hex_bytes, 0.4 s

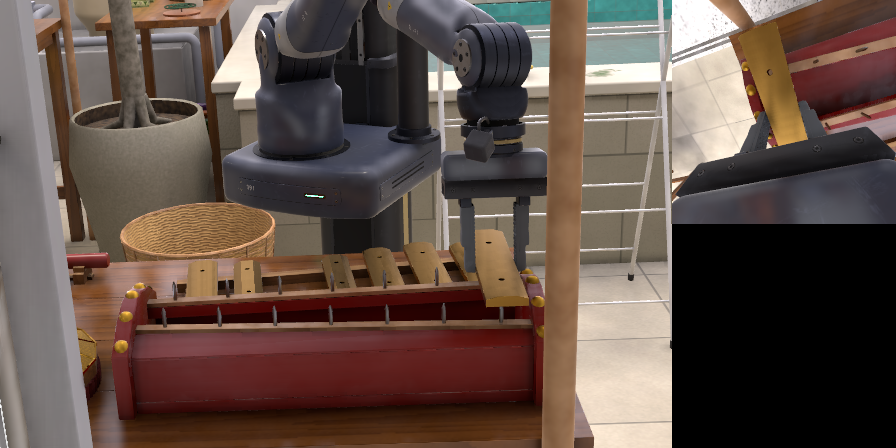R 155 450 1122, -1 99 -16, -100 0 1, 44. Base. Camera 585, -2 34 94, 100 5 0

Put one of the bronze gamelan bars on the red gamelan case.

801804833800800800C85800800800
